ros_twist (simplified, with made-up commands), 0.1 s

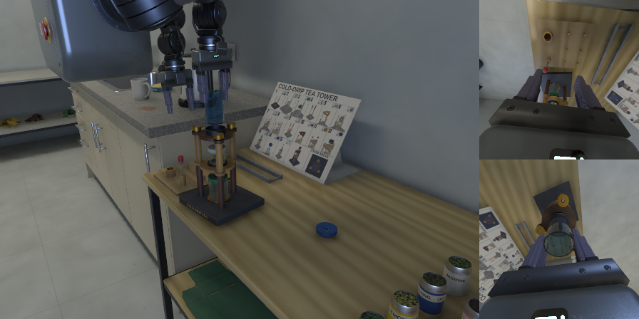R 285 -12 1092, 0 0 -100, -100 3 0, 51. L 294 235 1008, -1 -17 -99, 100 -9 0, 63. Base. Camera -192 -880 1312, 50 78 -38, 84 -55 -2

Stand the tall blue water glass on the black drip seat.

right_twist: {linear: {x: 0.004, y: -0.008, z: -0.017}, angular: {x: 0.00, y: 0.00, z: 0.00}}
right_gripper: {position: 0.047}
left_twist: {linear: {x: 0.000, y: 0.000, z: 0.000}, angular: {x: 0.00, y: 0.00, z: 0.00}}
left_gripper: {position: 0.063}
cmd_vel: {linear: {x: 0.000, y: 0.000}, angular: {z: 0.00}}
